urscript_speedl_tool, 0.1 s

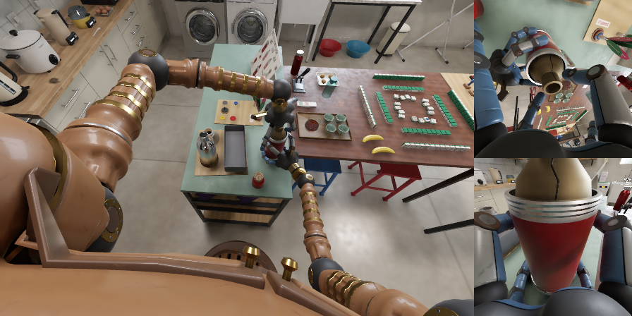R 205 891 617, -42 15 89, 69 70 21, 145, tips 0 -85 179, 78 4 179, 5 80 179, -81 -4 179. L 204 728 613, 20 94 27, -80 0 60, 58, tips 0 39 179, 146 0 158, 0 -39 179, -146 0 158. Base. Head 16 59. Camera 980, 0 86 51, 100 0 0

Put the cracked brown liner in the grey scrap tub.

speedl(in_tool([0.000, 0.000, 0.000, 0.00, 0.00, 0.00]), a=5) # right
rq_move(85) # right
set_thumb([0.000, 0.000, 0.000]) # right
set_index([0.000, 0.000, 0.000]) # right
set_middle([0.000, 0.000, 0.000]) # right
set_ring([0.000, 0.000, 0.000]) # right
speedl(in_tool([0.018, -0.004, 0.032, 0.00, 0.00, 0.00]), a=5) # left
rq_move(190) # left
set_thumb([0.000, -0.056, 0.000]) # left
set_index([0.000, 0.000, 0.000]) # left
set_middle([0.000, 0.058, 0.000]) # left
set_ring([0.000, 0.000, 0.000]) # left
set_base([0.000, 0.000, 0.00])
set_head([0.00, 0.00])
